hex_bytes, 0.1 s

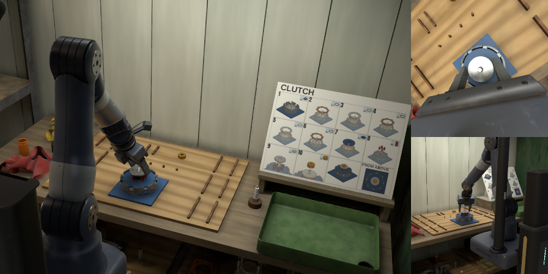R -158 843 1284, 29 89 34, 76 0 -65, 58. Base. Camera 938, 3 49 87, 100 -6 0

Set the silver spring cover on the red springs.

7FB8088057F97FE7FD618800800800
